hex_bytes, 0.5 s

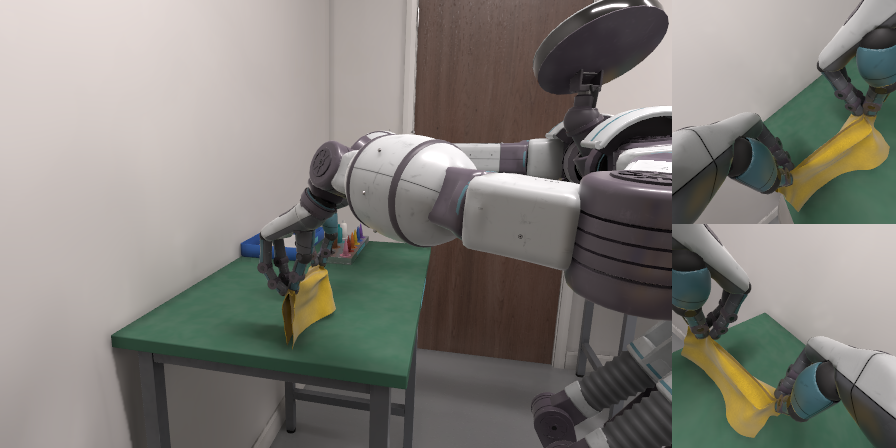R -44 292 980, 1 100 0, -100 1 8, 0, tips 21 46 154, 30 61 154, 6 61 155. L -89 290 804, -1 100 0, 91 1 -41, 0, tips 22 -50 154, 32 -66 156, 6 -63 154. Base. Camera 413, 0 21 98, 100 0 0

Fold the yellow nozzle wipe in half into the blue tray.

7A38586807E57FA800FFF80080080080080080080080080084778C68581B7FE81BFF2800800800800800800800800800800800800
